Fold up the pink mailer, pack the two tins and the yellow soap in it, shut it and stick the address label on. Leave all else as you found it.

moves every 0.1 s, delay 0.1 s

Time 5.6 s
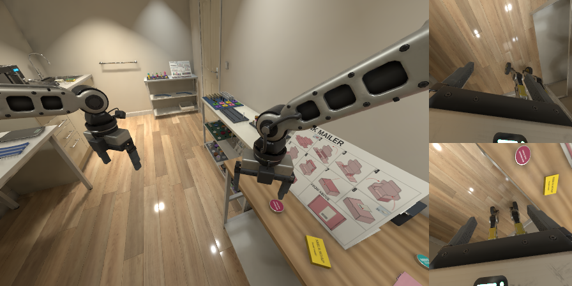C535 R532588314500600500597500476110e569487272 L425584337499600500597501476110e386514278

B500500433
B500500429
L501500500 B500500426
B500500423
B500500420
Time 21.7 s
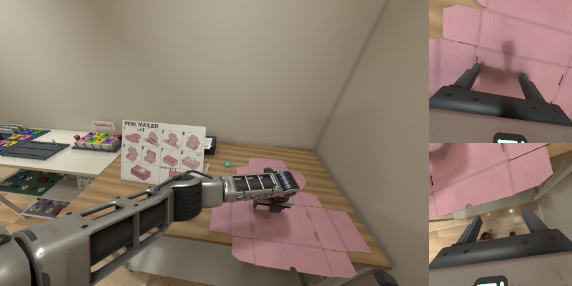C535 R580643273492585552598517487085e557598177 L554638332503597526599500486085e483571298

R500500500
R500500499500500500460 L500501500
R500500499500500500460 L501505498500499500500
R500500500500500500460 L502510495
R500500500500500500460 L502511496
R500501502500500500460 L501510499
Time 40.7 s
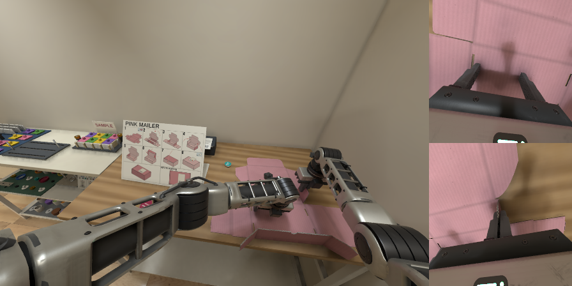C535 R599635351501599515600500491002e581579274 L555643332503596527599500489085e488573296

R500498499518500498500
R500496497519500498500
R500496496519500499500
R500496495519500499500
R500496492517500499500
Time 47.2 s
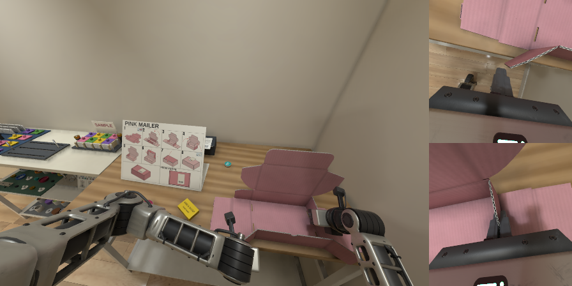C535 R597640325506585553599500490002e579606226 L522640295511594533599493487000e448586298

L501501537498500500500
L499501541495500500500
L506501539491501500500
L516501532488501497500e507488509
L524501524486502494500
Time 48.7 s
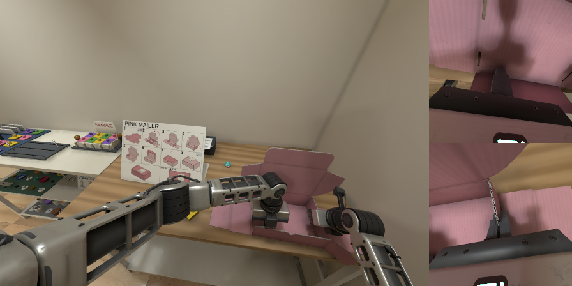C535 R597640325506585553599499490002e579606226 L548641312507599487599491487000e476576299

hold
L485501515503500494500
L469500528507499488500
L459497529511497486500e431507512
L459493523512496487500e430504506
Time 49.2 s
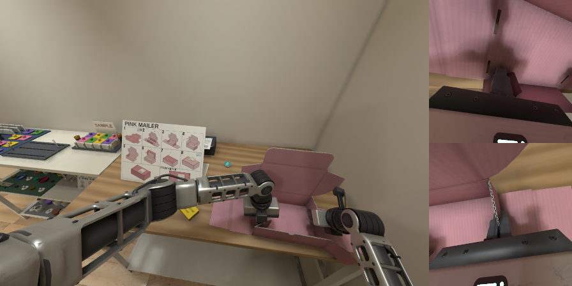C535 R597640325506585553599500490002e579606226 L540641319519598495597480487000e456579303

L461489524510496486500e434501499
L464487529506497484500e439499493
L468488535505497482500e448497490
L475491539504497481500e459497489
L488495545503497480500e479500493
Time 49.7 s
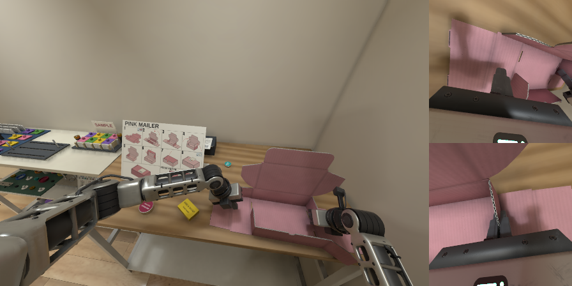C535 R597640325506585553599500490002e579606226 L519635335548587512588453488000e426579300

L503500547502497481500e501504497
L520502532501497487500
L532503511501498493500
L527503487502499497500
L520505467502499500500
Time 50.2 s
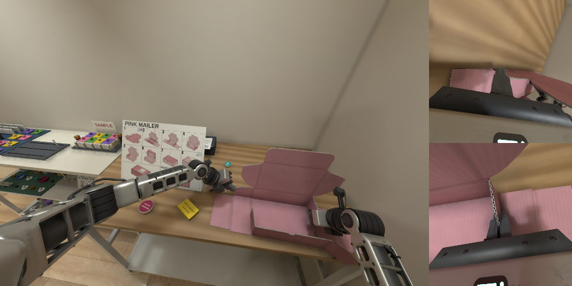C535 R598641325507585553599499488002e579606226 L524634351567572518574434490000e430582299

L519509461502500510500
L518512467504499520500
L520511474506498524500
L525509480506498524500
R495511498 L531508488506499523500
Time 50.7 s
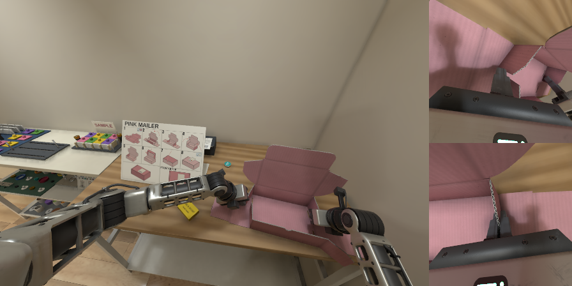C535 R598640325507585552599499488002e579606227 L534638334544586525590457488000e444584300

L535508493506499521500
L533505501505499517500
L528502509504500511500
L523501515504500507500
L518501516503499505500
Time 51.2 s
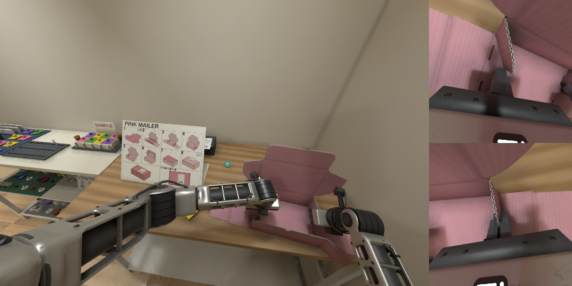C535 R598640325507585552599499488002e579606227 L550641335516593534598488486000e474579299

L510500511
hold
L500500501
hold
hold
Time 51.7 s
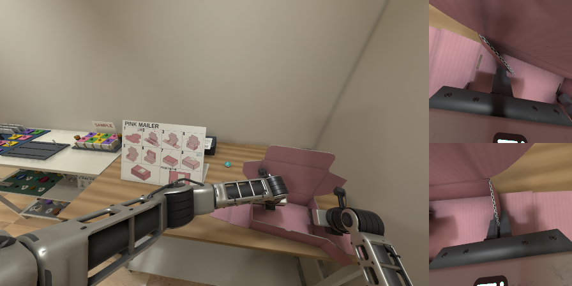C535 R598641325507585552599499488002e579606227 L554641338513592536599491487000e479577298

hold
hold
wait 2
L498501499
L486501490498501496500e473507509
L473500480496501492500
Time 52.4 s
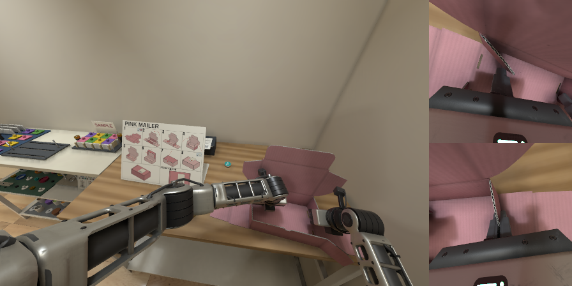C535 R598640325507585552599499488002e579606227 L553640337514592536599490487000e473578299

L463497481494500492500
L460493489492501494500
L461491494491502502500
L464490494491502511500
L476491495493501511500
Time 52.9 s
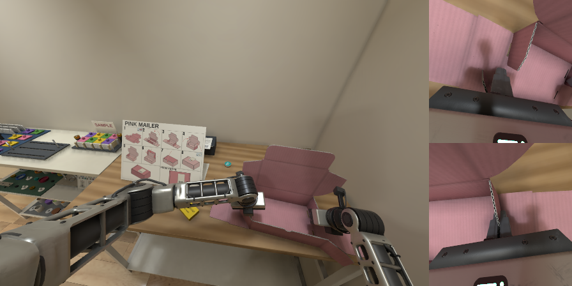C535 R598640325507585552599499489002e579606227 L532637329520595524598483487000e451581303

L489496498
L497500501499500502500
hold
hold
hold
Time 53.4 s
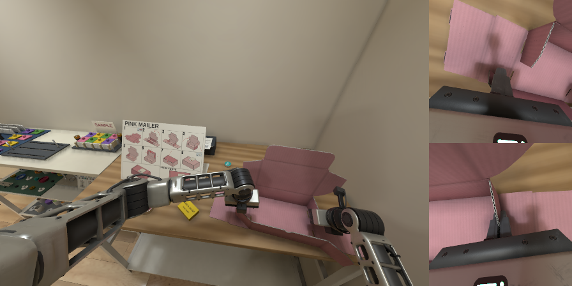C535 R598640325507585552599499489002e579606227 L528635328513597519599490487000e450580304

R497514498 L478504503496500502540e481496503
R497517498 L454507505493501503540e463495502
R497518497 L445508506491501503540e457496498
L451508505491501503500e463496496
L471505504e479497498
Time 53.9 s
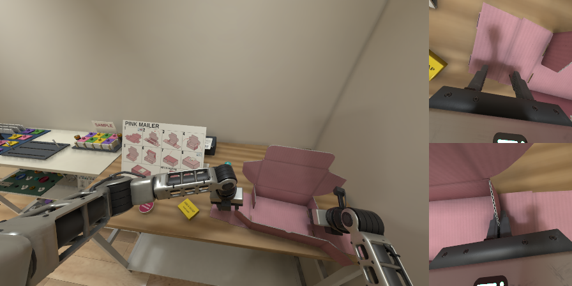C535 R598640325507585552599499489002e580606227 L509638330509599509599492487055e434578304

L491502502498500501500
hold
hold
hold
hold
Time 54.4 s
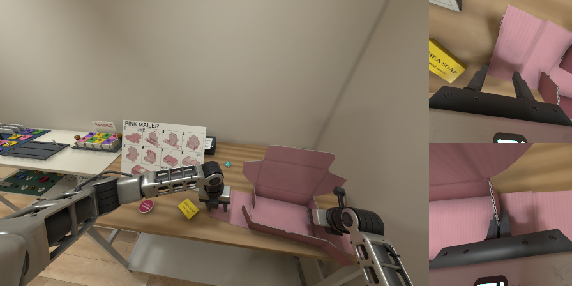C535 R598640325507585552599499489002e580606227 L504638331508599506599493486055e432577303

hold
L503508522500506501500
L504515540500512501500
L503513530500509500500
L502509510
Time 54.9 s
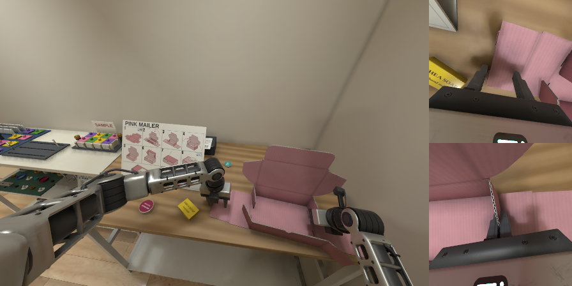C535 R598640325507585552599499489002e579606227 L505642341508600505597494476055e438576305

L503505502
L504502501
L506502500
L506502500
L507501499500500500500
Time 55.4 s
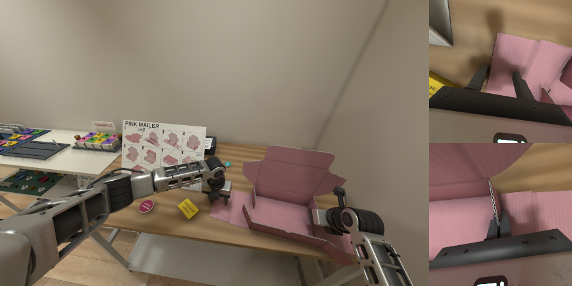C535 R598640325507585552599499489002e580606227 L506643341508600505597494475055e440577305

L506501499
L504499501
L503496501
L503493501
L504491500
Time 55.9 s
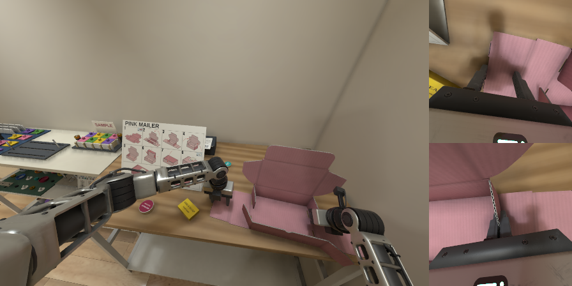C535 R598640325507585552599499489002e580606227 L507642341507600505597494475056e440576306

L505489500
L506488500
L508488499
L510488499
L512488498
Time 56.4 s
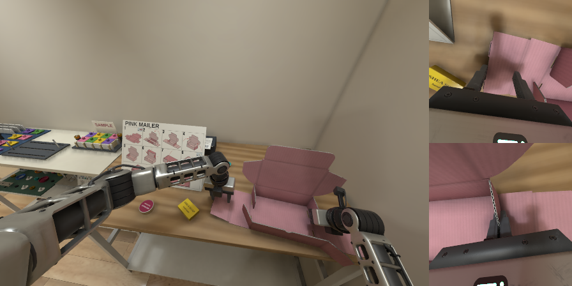C535 R598640325507585552599499489002e580606227 L509636341507600505597495476056e441574307

L514488498
L516489497
L518490497
L522493496e514496503
L525497495e516497502
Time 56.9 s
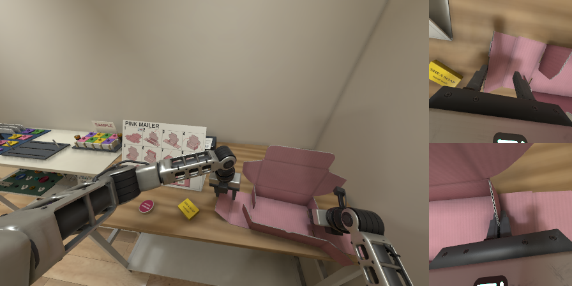C535 R598640325507585552599499489002e580606227 L514629339506600506597496476057e446572309

L527501494
L526506494
L523509495
L517509497
L508506499
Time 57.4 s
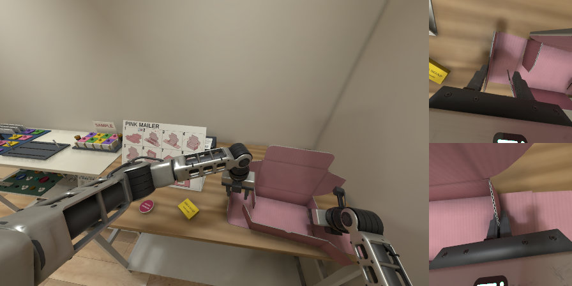C535 R598641326507585552599499489002e580606228 L526625337506600506597495475055e455571310

R497518497 L499502502
L489498504
L481495507
L469496511
L459498514
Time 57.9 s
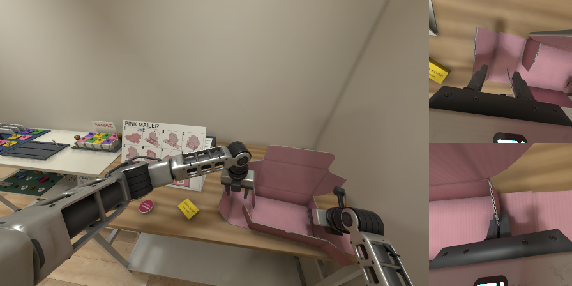C535 R598640325507585552599499489002e580606227 L520623338508600505597494475055e446570310

L456501514
L458502514e464494497
L461506514
L466511514
L477520510
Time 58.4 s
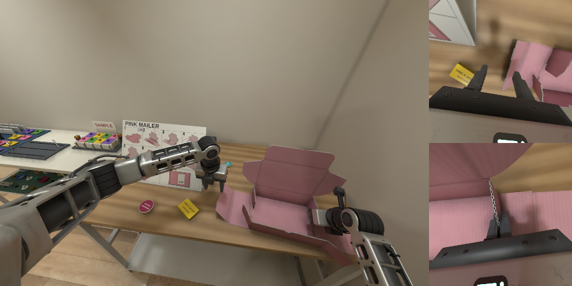C535 R598641325507585552599499489002e580606227 L497625345508600505597493475055e428569307

L487526507
L495526504
L501522502
L503514501
hold
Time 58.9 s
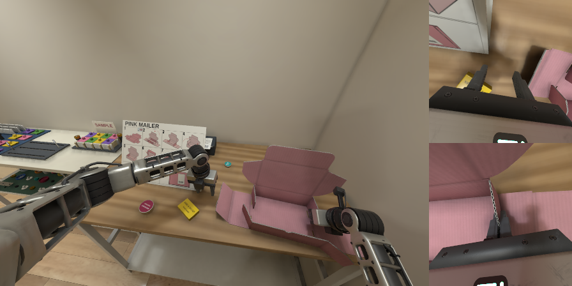C535 R598641325507585552599499489002e580606227 L492636347508600505597494475055e428573305

hold
hold
hold
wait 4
R497514498495499501500 L507501500500500500525
R497511498493499502500 L514500498
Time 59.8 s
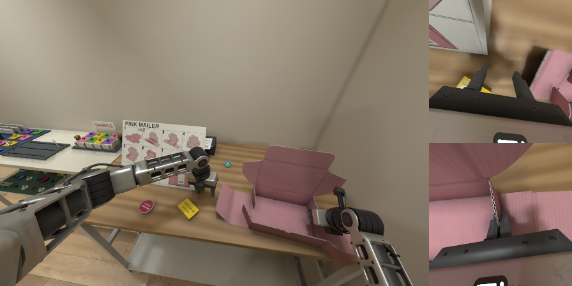C535 R598641325507585552599499489002e580606227 L493637347508600505597494475076e429573305

R497508498492499502500 L516497497501500499500
R497505498492499502500 L514493497503499497500
R497505498 L515490497503499495500
L515488497503500493500
L516487496502500490500
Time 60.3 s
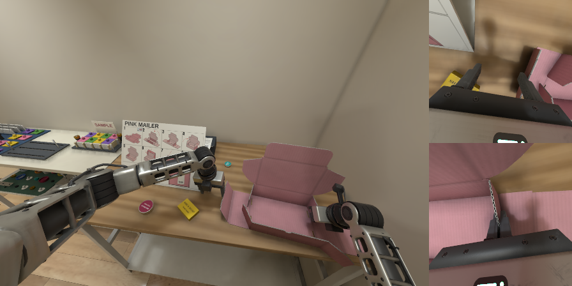C535 R598640325505588547599500489002e580605229 L501632345515598510596488476080e429573305

L517488495501499488500
L520488495501499487500e494501498
L524488495501499486500
L527489494501498486500
L528492493500498486500
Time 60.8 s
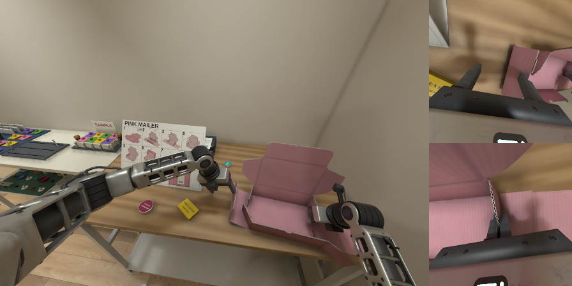C535 R598640325505588547599500489002e580605230 L513625342538591513591465477080e427575303

R498507498497499500500 L529495492501499487500
L529498492502498489500
L529501493502498491500
L528504493502498492500
L526507494502498494500
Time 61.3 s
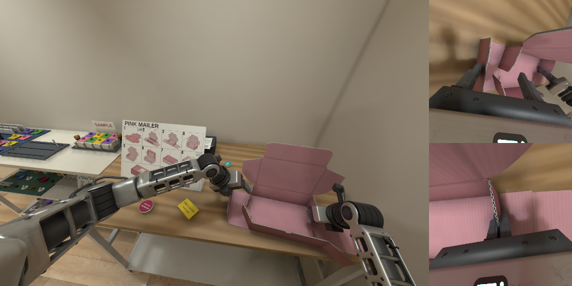C535 R598640325505588547599500489002e580605230 L528624338555582518583448479080e432581300

L523508494502498496500
L514506497
hold
hold
hold
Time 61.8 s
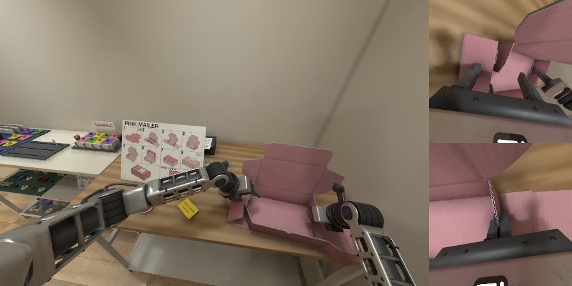C535 R598640325505588547599500489002e580605230 L535626336558579520582446479080e436584299

hold
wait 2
L491500502501500504500
L480500505501500508500
L475503506500501512500
L474506507499501515500e498486510
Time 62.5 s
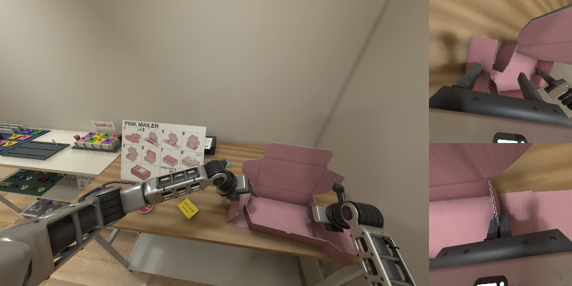C535 R598640325505588547599500489002e580605230 L529626337551584521586453479080e434581300

L476508507499501516500
L478510506500501516500
L485511503500501515500
L491510502500501512500
L496506501500501507500
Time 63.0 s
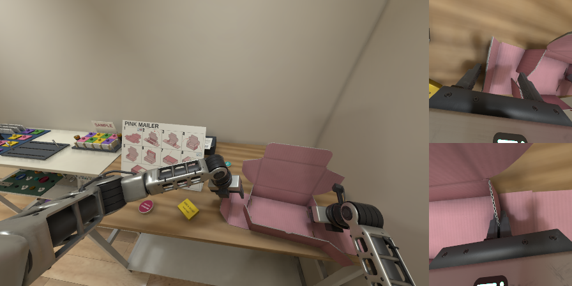C535 R598640325505588547599500489002e580605230 L518631340525595519595479477080e437577304

L499502501
hold
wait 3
L500501499
hold
hold
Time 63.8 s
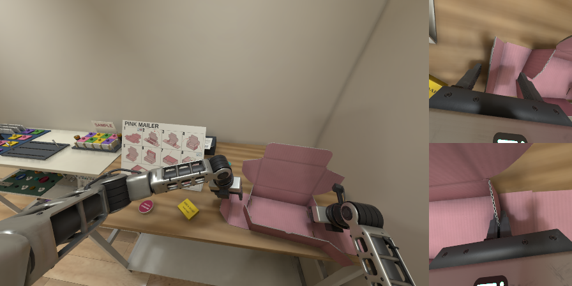C535 R598640325505588547599500489002e580605230 L517632340522596519596483476080e437577304

hold
L500500501500500500460
L500500501500500500460
L501500500500500500460
L501500500500500500460
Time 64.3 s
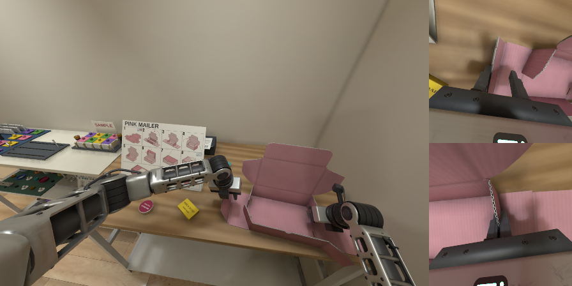C535 R598640325505588547599500489002e580605230 L517632340522596519596483477019e437577304

hold
hold
hold
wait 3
L502497500
L503492500500500500500
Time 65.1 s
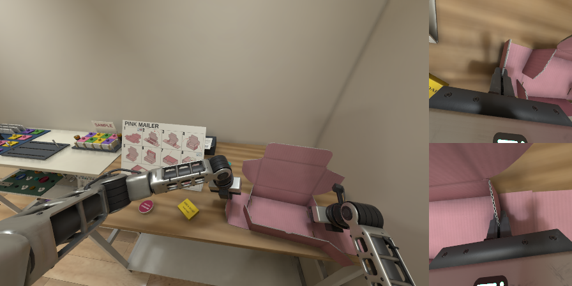C535 R598640325505588547599500489002e580605230 L517631340521596520596484477002e437577305

L505486499500500501500
L507481499500500501500
L511478498500500501500
L515477497500500501500
R498507498 L521476496500500501500
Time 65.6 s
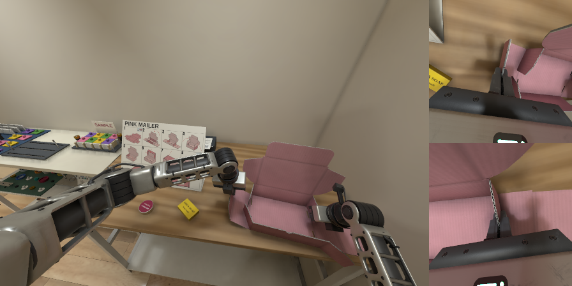C535 R598640325504589545599502489002e581605231 L520622339516597521597489477002e442573307

L526478494500500500500
L525484494501500501500
L524488495501500502500
L523491496
L521495496500501501500
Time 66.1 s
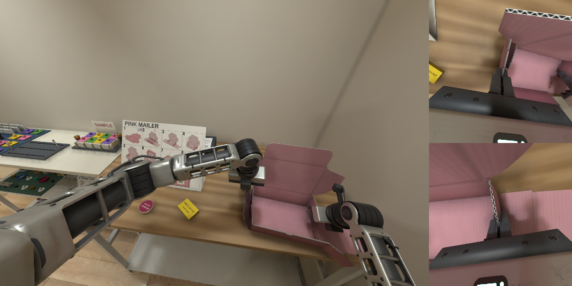C535 R597640325505588547599500489002e580605230 L533613336512597522597493477002e456569309

L515498497
L507499499500500500500
hold
hold
hold
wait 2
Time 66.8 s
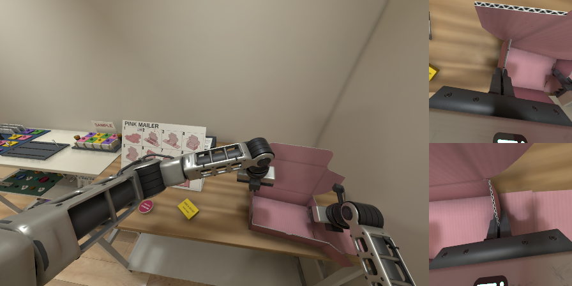C535 R597640325505588547599500489002e580605230 L536612335511597522597494476002e460569309

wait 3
L501500500500500499540
L499498500500500499540e497497502
L488487502499500499540e486494505
L475478506498500497538e473493507
L462485509497500497500
L455497511
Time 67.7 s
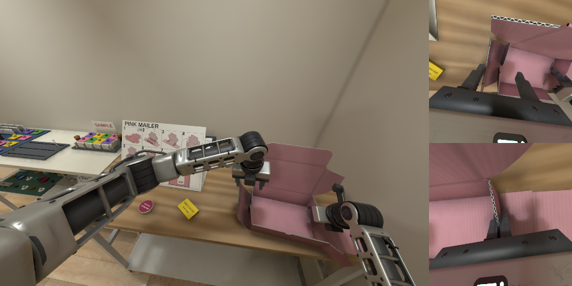C535 R597640325505588547599500489002e580605230 L529606336515597520597490476080e449566311

L452504512498500499500
L451506513498500499500
L451506513499500499500
L455506512499500499500
L472504507
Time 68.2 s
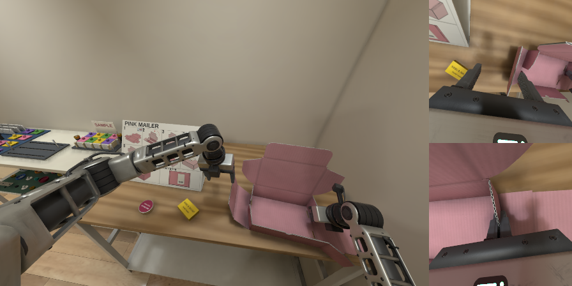C535 R598640325505588547599500489002e580605230 L502608343517597518596487476080e424567307

hold
L500501501
hold
hold
hold
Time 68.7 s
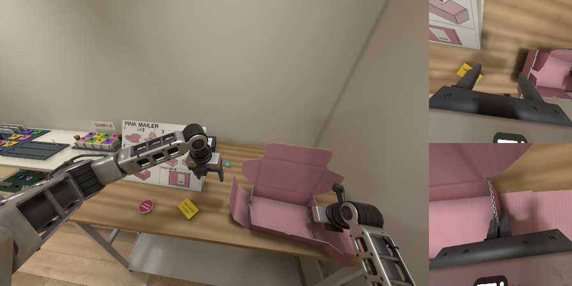C535 R597640325505588547599500489002e580605230 L497609344517597517596487476080e423567306

hold
L504515500499500498500
L508529499497500497500
L510535498497501497500e504512495
L511533498498501496500
L517528497498500494500
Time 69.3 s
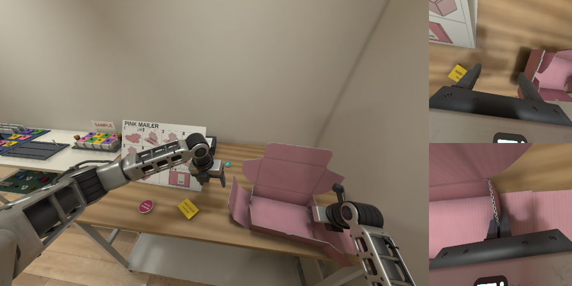C535 R597640325505588547599500489002e580605230 L501621343522597513595482476080e424572304

L522520495499499493500
L520507495500499492500
L515495496500499490500
L519491496501499488500
L525492494501499487500
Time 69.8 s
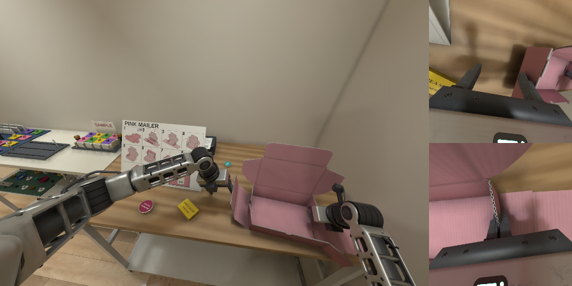C535 R597640325505588547599500489002e580605230 L511626341537592513592467478080e426578301

L529495493501499488500
L530497493501498490500
L529501493502498491500
L528504493502498492500
L525507494502498495500
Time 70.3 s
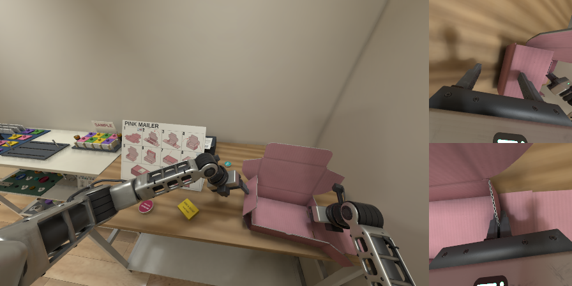C535 R597640325505588547599500489002e580605230 L526624337554582517584449479080e432584298

L522508494503498497500e513507497
L513505496502499498500
L504502499
hold
hold
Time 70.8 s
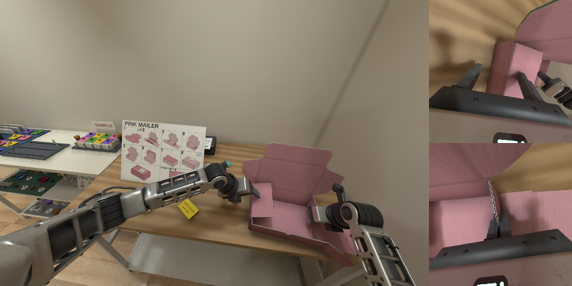C535 R597640325505588547599500489002e580605230 L534626335558579521582446480080e435585297

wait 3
L503501500501499500465
L506500499
L510498499501498499500
L513497500502498499500
L517497499503498500500
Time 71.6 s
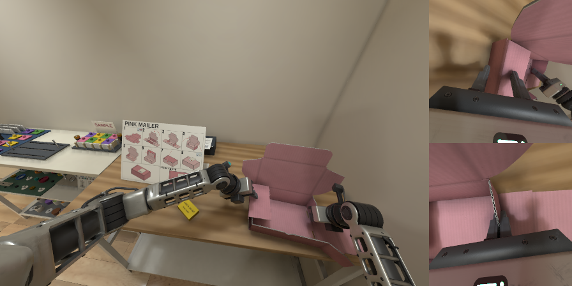C535 R597640325505588547599500489002e580605230 L537625335558578524581445480045e438587297

L517500498504498503500
L511503498506498509500
L505505499508498515500
L503507499508499517500
L503509499506499517500
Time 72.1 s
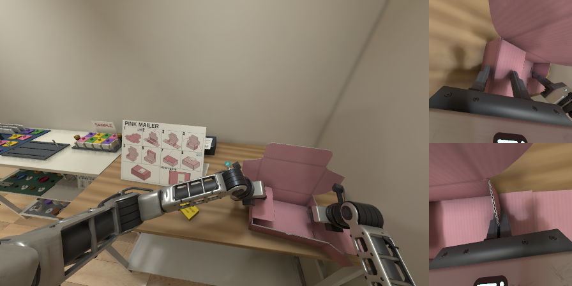C535 R598640325505588547599500489002e580605230 L543625334544583535590461478045e450586299

L503511500505500517500
L502512500504501517500
L501514500503500516500e526491502
L500515500503500515500
L497518501502500510497
